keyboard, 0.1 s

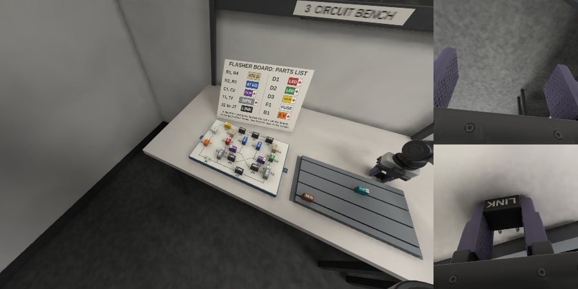R 684 558 274, 1 100 0, 75 0 -66, 32. L -564 290 66, 0 100 0, 43 0 90, 94. Base. Head -25 52. Camera 553, 0 79 62, 100 0 0

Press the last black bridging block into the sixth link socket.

R> r1 x32
